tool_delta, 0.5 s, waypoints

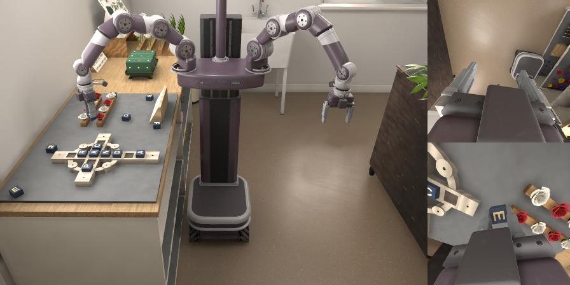R -582 812 1491, 1 100 -4, -66 4 75, 35. L 538 772 1362, 0 100 0, -100 0 1, 94. Base. Camera 932, 0 55 84, 100 0 0

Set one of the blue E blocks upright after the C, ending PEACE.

R533372522514510415466 L500500500500500500500 B500500500
